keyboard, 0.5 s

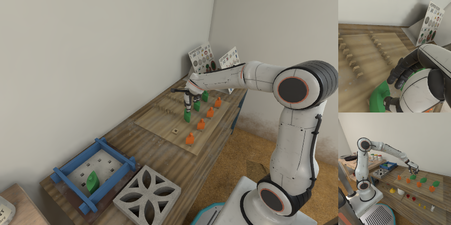R 122 612 818, 1 100 7, 7 -7 100, 28, tips 21 42 176, 34 91 178, 9 91 178, -14 57 94, -30 56 85. Base. Camera 736, 0 63 78, 100 -1 0

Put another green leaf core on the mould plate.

> d1 f23 x14 thumb 0 8 0 index 0 -10 0 middle 0 -7 0
